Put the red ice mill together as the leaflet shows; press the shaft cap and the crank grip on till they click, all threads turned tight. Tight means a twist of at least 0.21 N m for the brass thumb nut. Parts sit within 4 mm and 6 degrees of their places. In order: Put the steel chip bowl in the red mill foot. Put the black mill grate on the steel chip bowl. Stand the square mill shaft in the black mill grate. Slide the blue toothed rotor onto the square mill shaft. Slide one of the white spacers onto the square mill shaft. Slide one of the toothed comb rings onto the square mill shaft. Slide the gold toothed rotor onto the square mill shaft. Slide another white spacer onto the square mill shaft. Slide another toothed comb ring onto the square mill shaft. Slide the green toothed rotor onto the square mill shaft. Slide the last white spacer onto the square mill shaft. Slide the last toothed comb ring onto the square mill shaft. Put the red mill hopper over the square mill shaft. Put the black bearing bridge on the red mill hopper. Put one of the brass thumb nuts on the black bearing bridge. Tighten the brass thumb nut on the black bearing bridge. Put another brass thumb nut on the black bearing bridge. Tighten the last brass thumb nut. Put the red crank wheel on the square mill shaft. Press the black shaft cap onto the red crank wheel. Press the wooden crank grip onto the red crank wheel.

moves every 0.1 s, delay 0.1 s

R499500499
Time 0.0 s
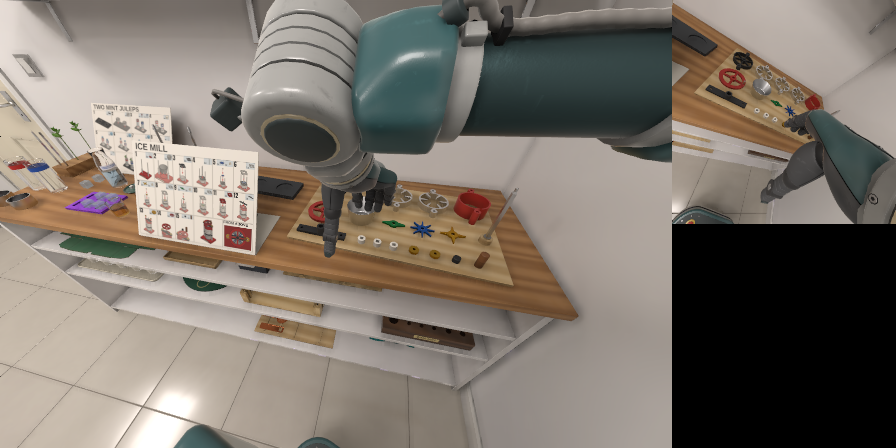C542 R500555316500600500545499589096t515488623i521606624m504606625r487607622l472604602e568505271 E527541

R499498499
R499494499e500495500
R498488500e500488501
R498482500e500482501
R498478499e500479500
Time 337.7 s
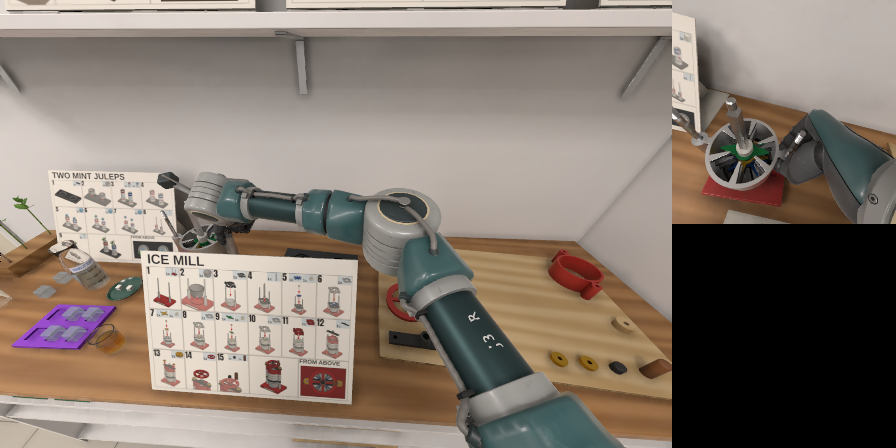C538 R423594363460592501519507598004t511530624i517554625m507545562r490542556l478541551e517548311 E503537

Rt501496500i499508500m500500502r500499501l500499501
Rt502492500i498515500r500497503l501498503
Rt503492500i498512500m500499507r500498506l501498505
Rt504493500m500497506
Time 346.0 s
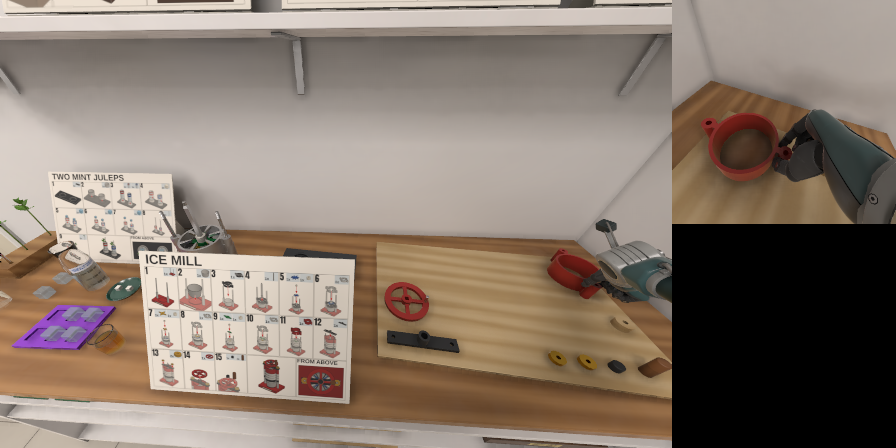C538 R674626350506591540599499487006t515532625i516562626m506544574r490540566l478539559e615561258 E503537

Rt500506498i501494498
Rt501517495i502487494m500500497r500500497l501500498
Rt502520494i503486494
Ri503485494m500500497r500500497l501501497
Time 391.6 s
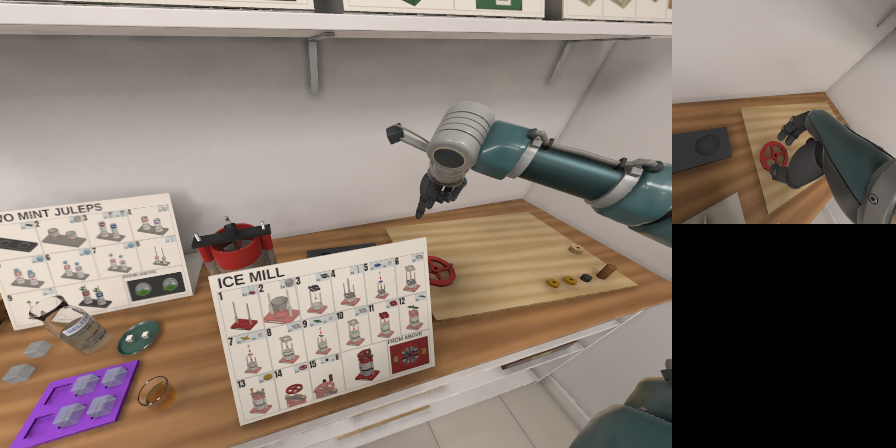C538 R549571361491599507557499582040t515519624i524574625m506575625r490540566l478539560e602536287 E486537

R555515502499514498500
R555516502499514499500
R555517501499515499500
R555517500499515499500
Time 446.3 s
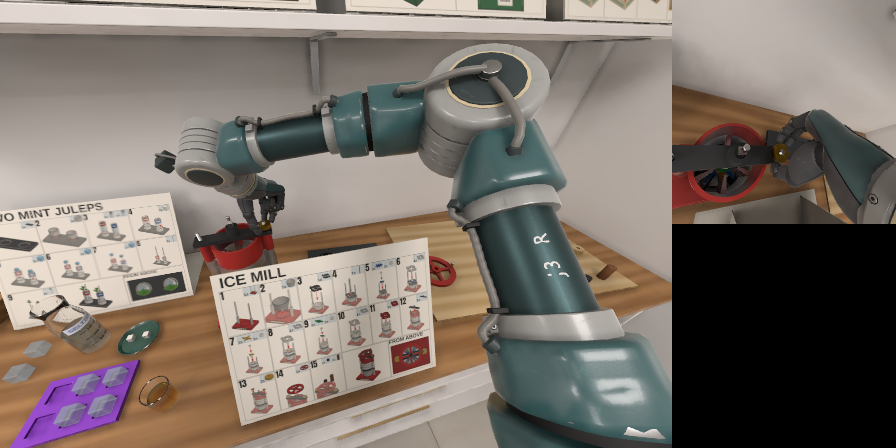C538 R454574352501600500512500599033t515522625i524570625m506571626r490541558l478540552e532512313 E486537

R500500499500448501500l500499504
R499500499500449501500r500500502l501499504
R500500499500450501500r500500502l500501503e530529508
R499499499500452501500r500500502l501500502
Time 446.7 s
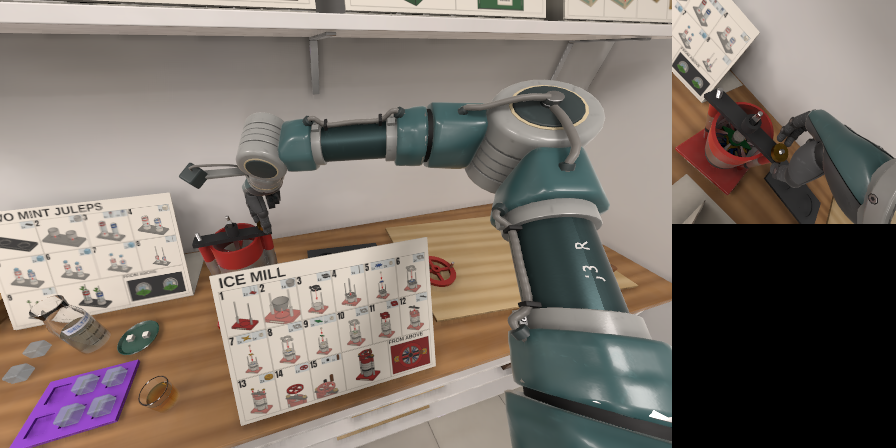C538 R454574352501600501442500582034t515522625i524571625m506571626r490540562l478539558e549520316 E486537

R499499500500453501500r500500502l500500501
R500500500499453500500r500500502
R500500500499451500500r500500502
R500500499500449501500
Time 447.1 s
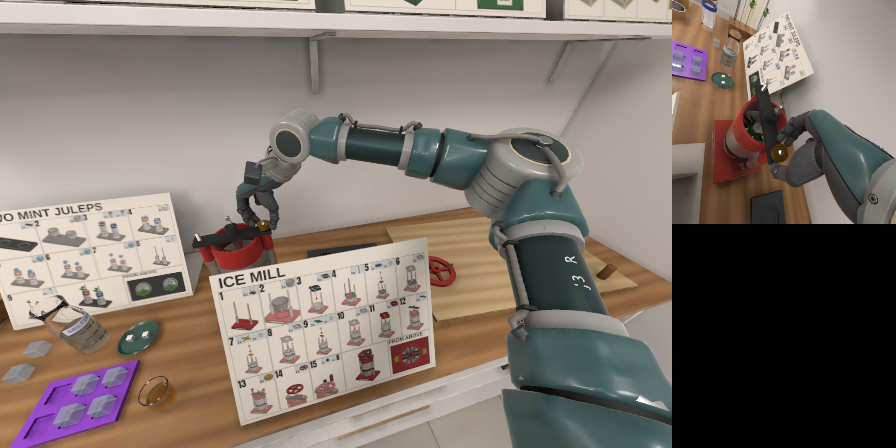C538 R454574352501600501404501528034t515522625i524571625m506571626r490540565l478539560e554533320 E486537

R499501498500448501500
R499501498500448500500
R499500498500448500500e449508505
R499500498500448500500t500502500m500498499
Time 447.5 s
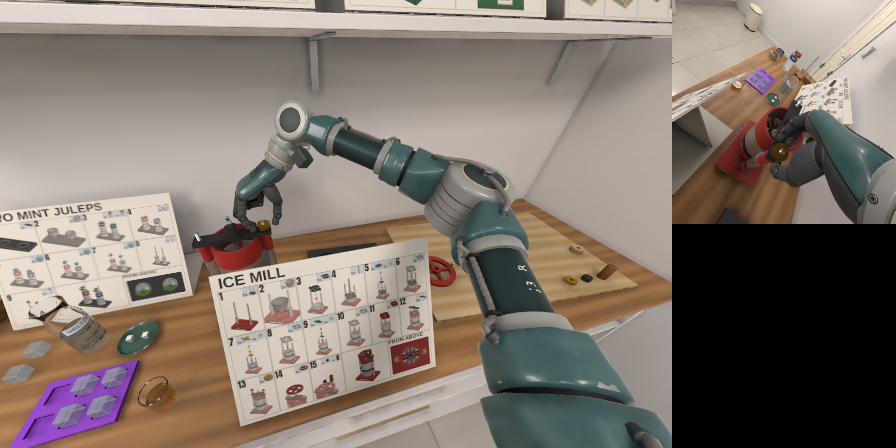C538 R454574352500600501409501457034t515522625i524571625m506571626r490540566l478539560e542544324 E486537

R500500498500456499500t500506500i500495500m500494499
R500501498500469499500
R500500498501483499500t500505500i500495500m500495500
Rt500500499i499495500m500496500
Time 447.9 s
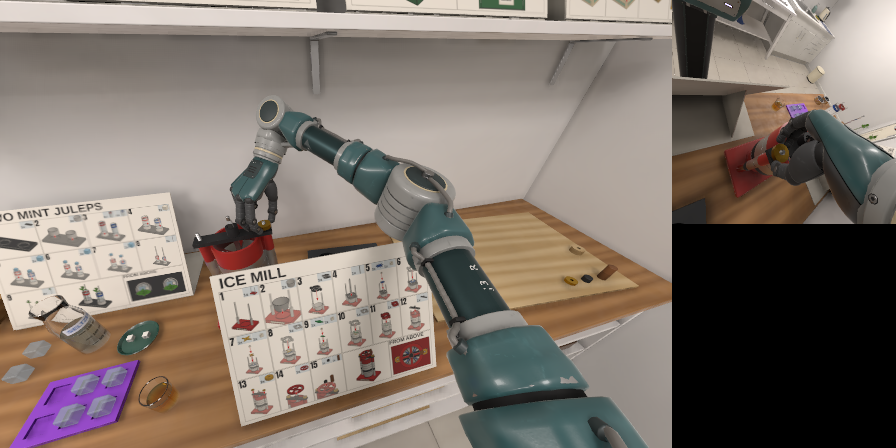C538 R455574352499600500450500413026t515526625i524567625m506567625r490540566l478539560e523545324 E486537

Ri500495500m500501500
R500500499t500503499i500499500m500499500
R500500499500501499500t501519496i499494498m500493498r500500498l501500499
Rt503529491i498489496m499487495r500500497l501500497
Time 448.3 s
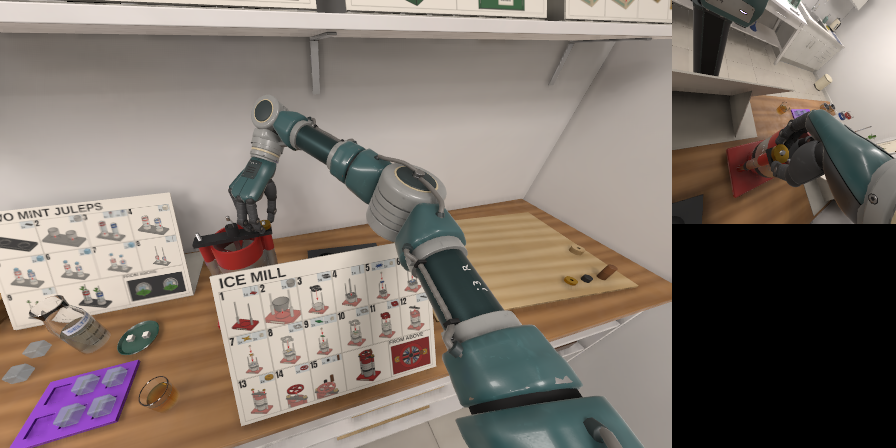C538 R454574352500600501455501411025t515525624i524565626m506566625r490540566l478539560e521544324 E486537

R500499499500505500500t503528490i498487495m499487494
R500499498500512500500i498486495m499486494r500500497l501500497
R500499498501525500500t504528490i497485495m500486494r500500497l501501497e530500504
R500499498501538500500
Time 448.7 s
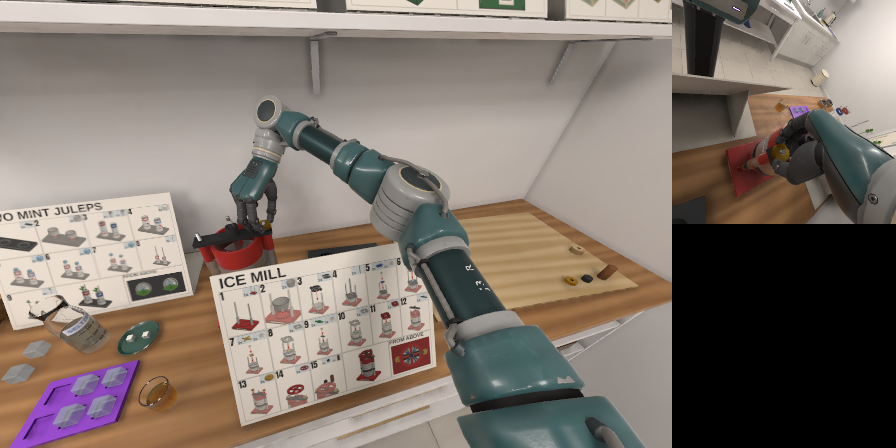C538 R455574352500600500448500415021t514529624i524564625m505565625r490540563l479539557e523545324 E486537

R500498498501547500500t505531487i497483494m500484493r500500497l500500498e552497500
R500498499500550500500t506535485i498482493m499482492l500500498
R499498499500551500500t506536484i498481493r500501497l500500498e543487493
R499498499500551501500l500501498
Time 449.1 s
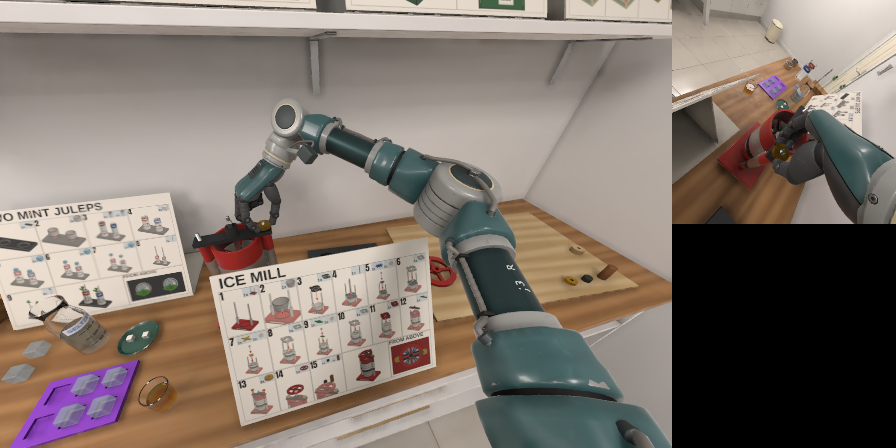C538 R455575352501600501409502459020t514529624i524565625m506565625r490540559l479539554e542543324 E486537

R499498499501550501500
R499498499501549501500e518469488
R499498499501542500500i495481493m501482492r500501499l500501499
R499498499501531500500
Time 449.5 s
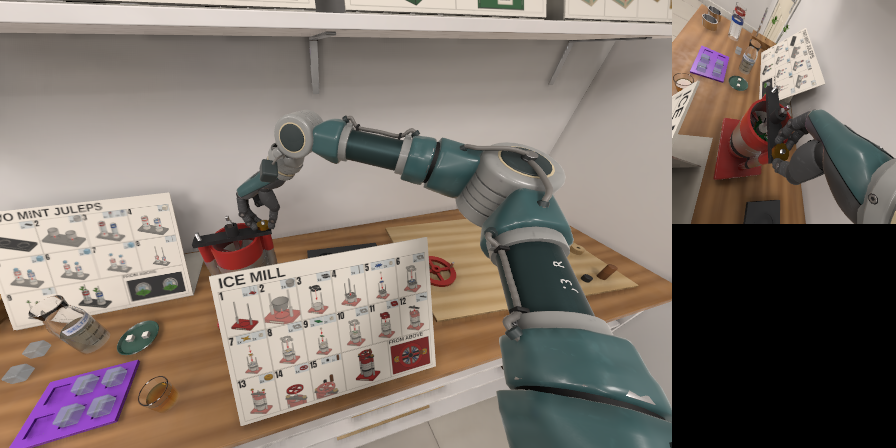C538 R454575352501600500404500528019t514530624i526564625m504564625r490541557l479540552e554534320 E486537

R499498500500518500500
R499498500500508501500t505533486i497482493m500483492r499501499l500501499
hold
R499498499t506536484i497480493m499482492r499501499
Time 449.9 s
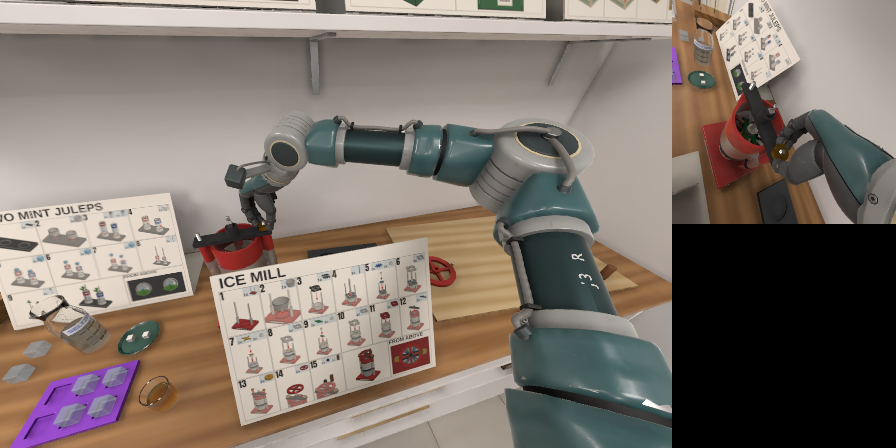C538 R454575352500600500416500555020t515529624i524564625m506564625r490542556l478541551e555528319 E486537

hold
Rr500501500
hold
R499498499501504499500
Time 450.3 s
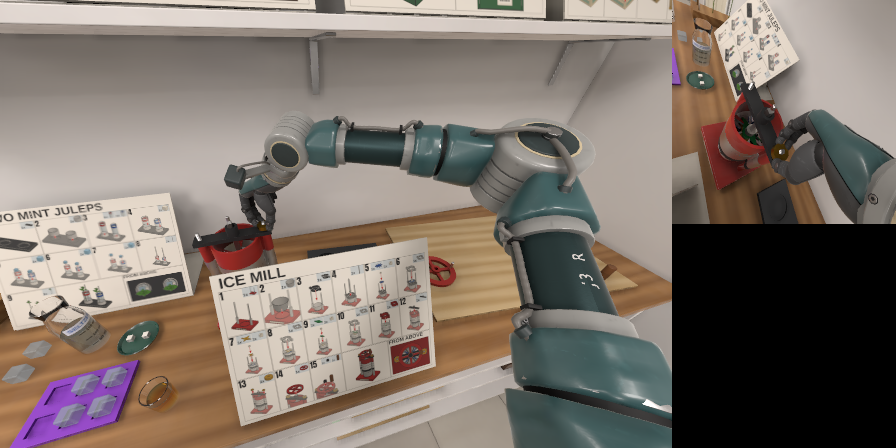C538 R454575352500600501416499555020t515529624i524564625m506564625r490543556l478542550e555528318 E486537

R499498499500510499500
R499498499500515500500e495488496
R499498499500516500500
R499498499501517500500
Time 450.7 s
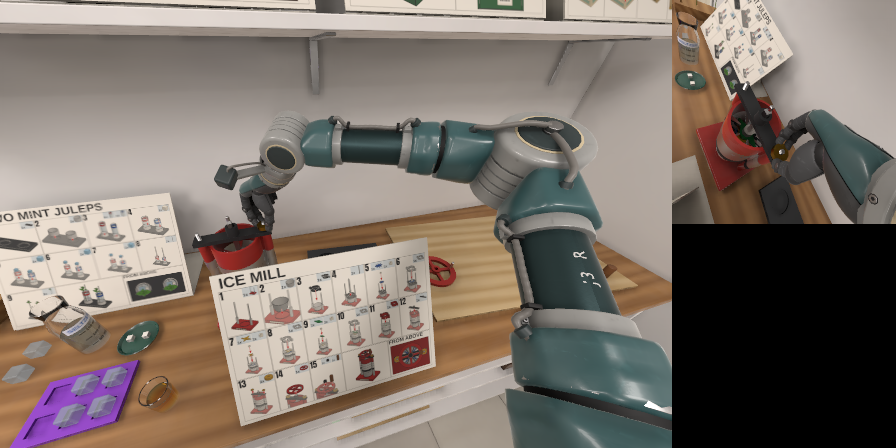C538 R454575352500600500423500564020t515529624i524564625m506564625r490543556l478542550e553525318 E486537

R499498499501517500500
R499498499500513500500
R499498499500507500500
hold
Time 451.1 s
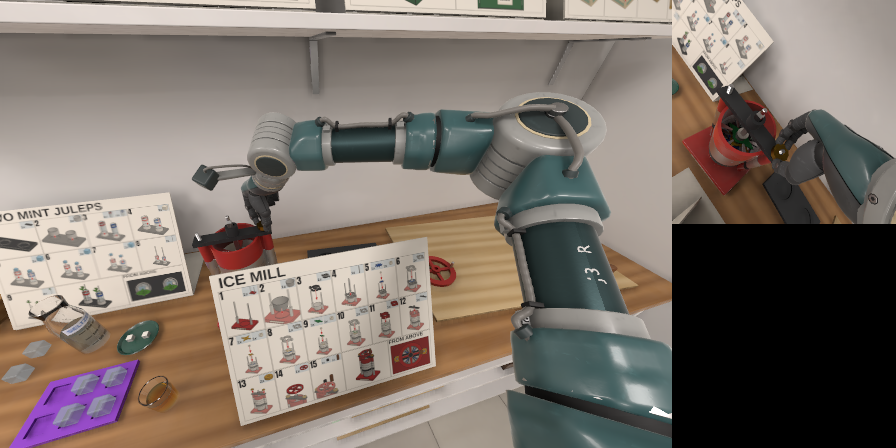C538 R454574352500600501439499579020t514529624i524564625m506564625r490543556l478542550e551521316 E486537

hold
R499499499500506499500
R499499499500513500500
R499499499500516500500
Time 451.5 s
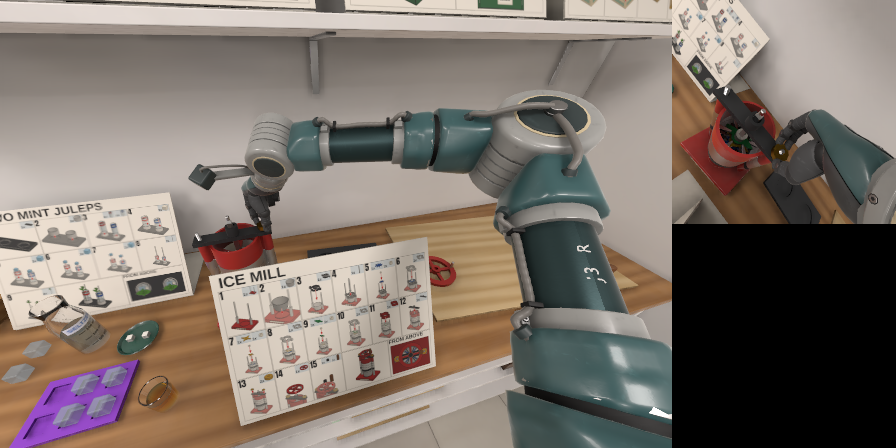C538 R454574352500600501443499582020t515529624i524564625m506564625r490543556l478542550e550520316 E486537

R499499499500517500500e487489497
R499499499500517499500
R499499499500516499500
R499499499500510500500
